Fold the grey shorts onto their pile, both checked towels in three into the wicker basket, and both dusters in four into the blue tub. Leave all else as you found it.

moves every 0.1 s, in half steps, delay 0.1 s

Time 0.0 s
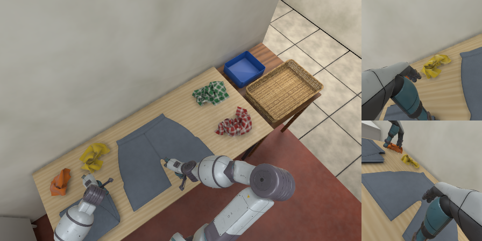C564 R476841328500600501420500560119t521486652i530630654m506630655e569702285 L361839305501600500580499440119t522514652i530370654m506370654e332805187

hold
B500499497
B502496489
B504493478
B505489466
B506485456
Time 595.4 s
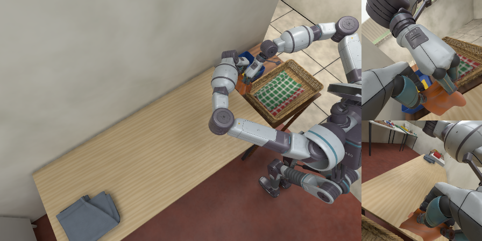C564 R599823477500600500419500442000t521547654i528567655m509566656e727753517 L586824495500600500419500442000t522454654i528434655m503439654e538765373

B501487500
B501488500
B500489500
B500491500
B500493500
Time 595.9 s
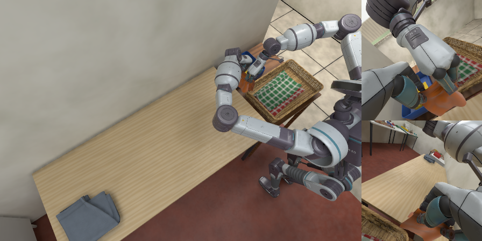C564 R605824481500600500419500442000t521547654i528567655m509566656e733753521 L591824499500600500419500442000t522454654i528434655m503439654e544765377

B501495500
B501496500
B500497500
hold
hold
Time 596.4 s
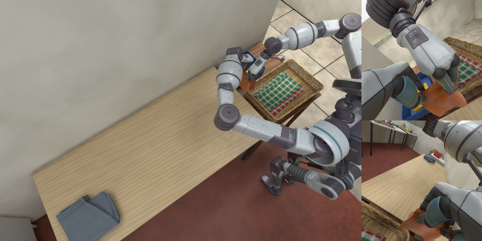C564 R606824483500600500419500442000t521547654i528567655m509566656e735753523 L593824501500600500419500442000t522454654i528434655m503439654e546765379

hold
hold
hold
hold
hold
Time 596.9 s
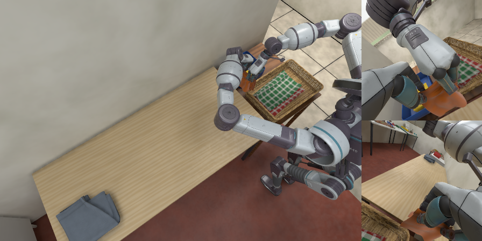C564 R606824483500600500419501442000t521547654i528567655m509566656e735753523 L593824500500600500419500442000t522454654i528434655m503439654e546765379

hold
hold
hold
hold
hold
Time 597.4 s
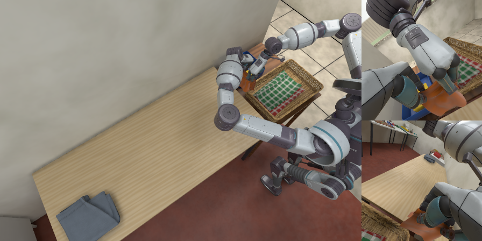C564 R606823483500600500419500442000t521547654i528567655m509566656e735753523 L593824500500600500419500442000t522454654i528434655m503439654e546765379

hold
hold
hold
hold
hold
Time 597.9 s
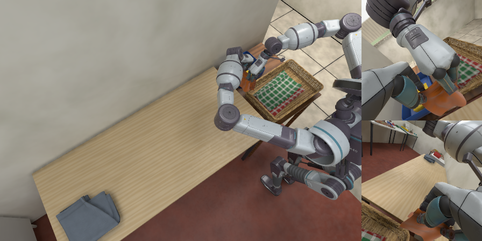C564 R606823483500600500419500442000t521547654i528567655m509566656e735753523 L593824500500600500419500442000t522454654i528434655m503439654e546765379

hold
hold
hold
hold
hold
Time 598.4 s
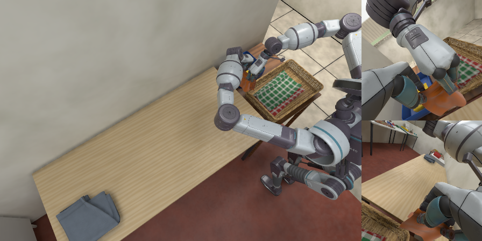C564 R606823483500600500419500442000t521547654i528567655m509566656e735753523 L593824500500600500419500442000t522454654i528434655m503439654e546765379

hold
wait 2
R497500509 L497500509
R493500519 L493500519
R489500532 L491500532
R488502538 L488502540
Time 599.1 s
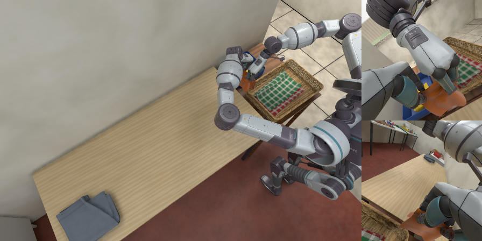C564 R606823484500600500419501442000t521547654i528567655m509566656e735754523 L593824502500600501419500442000t521454654i528434655m503439654e546766381

R485500547e494510501 L485500549e517500544
R486500553e494508501 L486500553e517498548
R486500555e494510501 L486498555e520502552
R488502554e494516503 L488500554e520504552
R490500554e494514503 L492498556e522500551
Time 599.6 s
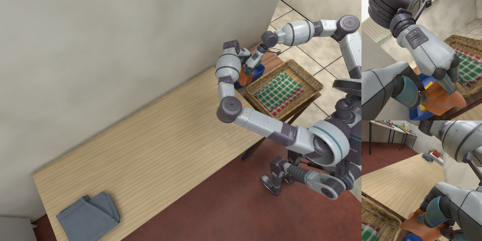C564 R602824497500600500419500442000t521547654i528567655m509566656e733757524 L589824515500600500419500442000t521454654i528434655m503439654e551767392

R494500552e498514502 L494500554
R495500549e496508501 L496500551
R497502549500502500500 L497500549
R499504547 L501504546
R501498546 L501496546
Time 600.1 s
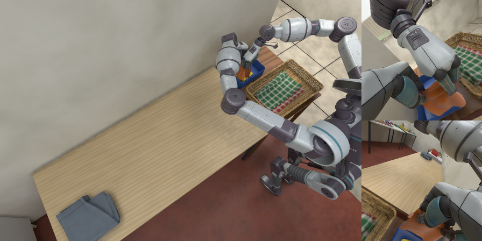C564 R601824511501600500419500442000t521547654i528567655m509566656e731761524 L588825529501600500419500442000t522454654i528434655m503439654e557768406

R507502543 L507500543
R508502541 L508500541
R510502537e507500503 L512500539500502502500e528498538
R513502534 L513502534e528494536
R517500532 L517500532
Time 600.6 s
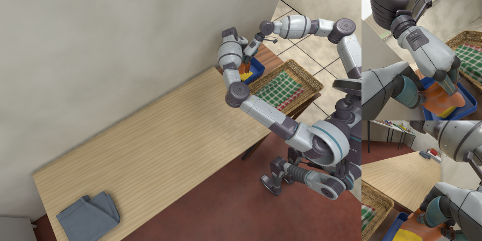C564 R602824522500600500418500442000t521547654i528567655m509566656e732763525 L590825540500600500418500442000t521454654i528434655m503439654e565769417

R520502527 L520500527
R524502525 L524504525
R526502522 L524502523
R527504520 L528504522
R530508522 L530506522
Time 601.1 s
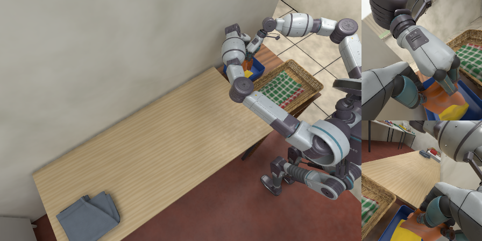C564 R608825529500600500418500442000t521547654i528567655m509566656e737764525 L595825547500600500418500443000t521454654i528434655m503439654e571770424

R532510523e528506500 L532510523e519502521
R534512523e529504502 L534512525e521502521
R534514525e531506501 L534514525e524500527
R534514525e527510502 L536514527
R536520525500500500500e533514501 L536518525
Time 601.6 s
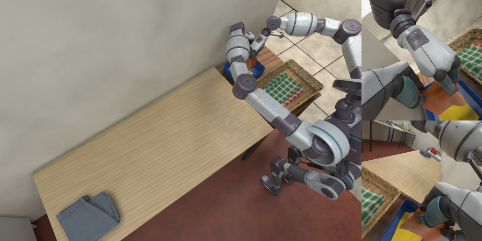C564 R617827535500600500418500442000t521547654i528567655m509566656e744766526 L604828553500600500418500443000t521454654i528434655m503439654e576770431

R536518525e529512502 L534518525
R532514523e528508500 L532514525
R529516520e520508501 L529516520
R521510517e516506500 L521508517
R516508512e510506500 L516508512
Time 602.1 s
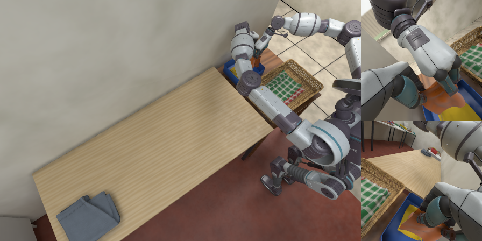C564 R626832542500600500418500442000t521547654i528567655m509566656e751769526 L613832560500600500418500442000t522454654i528434655m503439654e583773437

R507500507e508498499 L507498507
L504508499
hold
hold
hold
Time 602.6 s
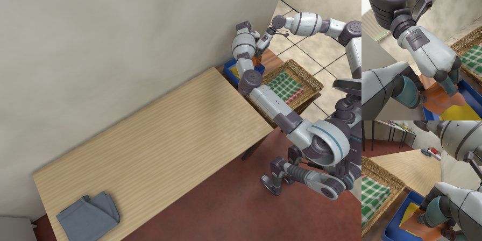C564 R628833543500600500418500442000t521547654i528567655m509566656e752770526 L615833561500600500418500442000t521454654i528434655m503439654e585773438

hold
L500498500
hold
L500498500
hold
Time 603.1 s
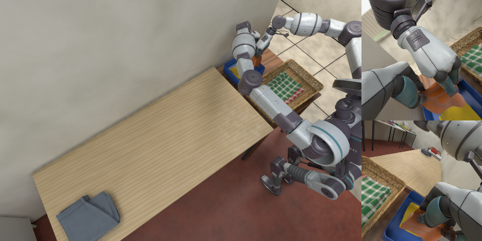C564 R628833543500600500418500442000t521547654i528567655m509566656e752770526 L615833561500600500418500442000t521454654i528434655m503439654e585773438

hold
hold
hold
hold
hold
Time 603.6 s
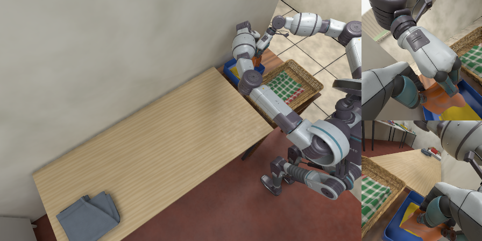C564 R628833543500600500418500442000t521547654i528567655m509566656e752770526 L615833561500600500418500442000t521454654i528434655m503439654e585773438

hold
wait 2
R504504501 L504504501
R507508503 L507508505
R509512507 L509512507
R511516508 L511516508
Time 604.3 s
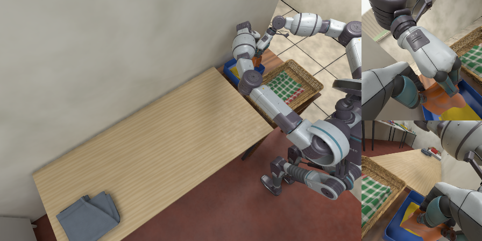C564 R628834544500600500418500442000t521547654i528567655m509566656e753770526 L616834562500600500418500442000t521454654i528434655m503439654e585774439

R514522510 L511520508
R514524510 L512524510
R514526510 L512526510
R514528510e510508498 L514528510
R511530508e510508498 L513530508
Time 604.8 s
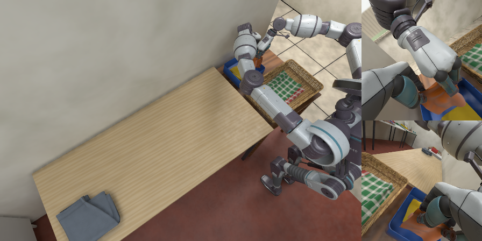C564 R632839546500600500418500442000t521547654i528567655m509566656e755774526 L619839564500600500418500443000t521454654i528434655m503439654e588777441

R509530507e508510499 L511530508
R509536505e502518502 L507536505
R505530505e504510499 L503528506
R502534500 L502534500
R498526498 L498524500
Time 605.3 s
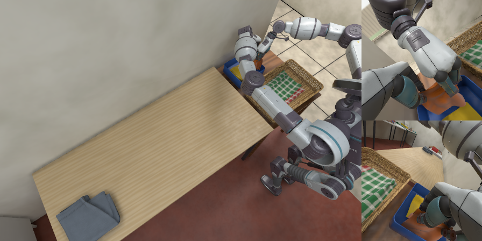C564 R634848548500600500418500442000t521547654i528567655m509566656e756777526 L622848566500600500418500442000t522454654i528434655m503439654e591782443

R491528491 L491528493
R482522487 L482522489
R477520481 L475520484
R475518482 L473518480
R475514482 L473514482e477502481
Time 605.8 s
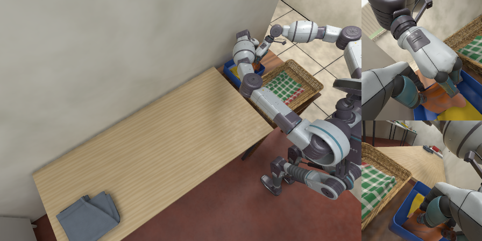C564 R631854545500600500418500442000t521547654i528567655m509566656e753780527 L619854564500600500418500442000t522454654i528434655m503439654e589786441

R475512482e480500501 L475510484e482498487
R477510481e480496501 L475510482e479502483
R475508482 L475510482e479504481
R475512480 L473514480e481506485
R475512482 L473512482
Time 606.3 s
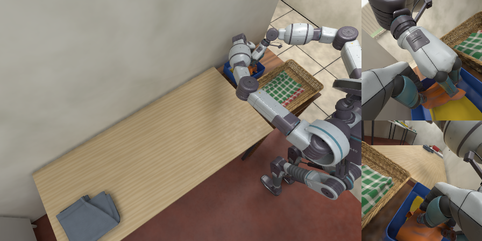C564 R624858541500600500418500442000t521547654i528567655m509566656e748781527 L612858559500600500418500442000t522454654i528434655m503439654e583787437

R475514484 L477512483
R477516481 L477516483
R475514484 L475516484
R477516483 L475516484
R477518483 L475516484
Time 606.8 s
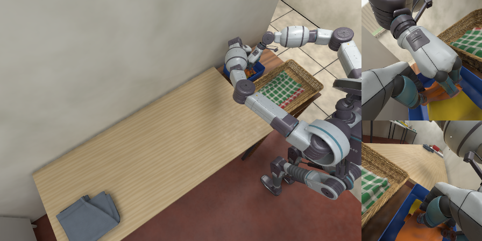C564 R618861536500600500418500442000t521547654i528567655m509566656e742782527 L605861554500600500418500442000t522454654i528434655m503439654e578789432

R477518483 L478518485
R479520485e482504499 L479520485
R479520485e482504499 L479520485e488504488
R481520485e482508499 L479520485
R482520487e483508496 L480518489
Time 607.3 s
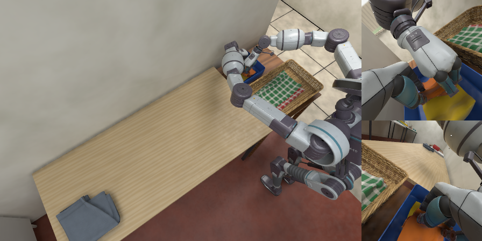C564 R612866532500600500418500442000t521547654i528567655m509566656e737785526 L599867550500600500418500442000t522454654i528434655m503439654e575792429

R484520488 L484520488
R486516490 L487514492
R493516491 L491516491
R493508495 L491510495
hold
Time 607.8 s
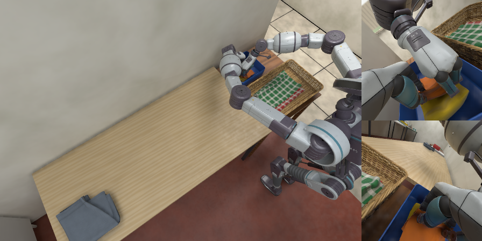C564 R608871529500600500418500442000t521547654i528567655m509566656e733787526 L595871547500600500418500442000t522454654i528434655m503439654e573793426

R500502498
hold
hold
R500500500
hold
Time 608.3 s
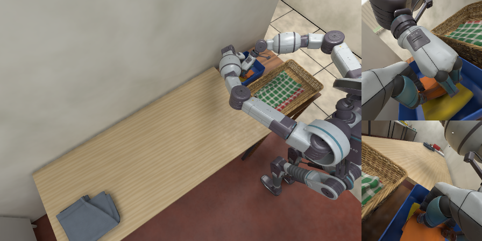C564 R607872529500600500418500442000t521547654i528567655m509566656e732787526 L595872547500600500418500442000t522454654i528434655m503439654e573794426

hold
R502496502 L502494502
R505488503 L505488503
R509476507 L509478507
R516468510 L513468508
R518462511e521476503 L516462512
